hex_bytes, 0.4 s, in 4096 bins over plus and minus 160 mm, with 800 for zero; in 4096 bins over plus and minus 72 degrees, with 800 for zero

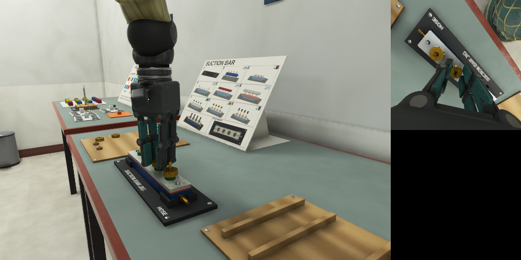R -77 172 492, -1 100 0, -87 -1 49, 24. Camera 1019, -1 24 97, 100 2 0

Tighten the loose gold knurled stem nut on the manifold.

7FB8048028017FDD3CFFF
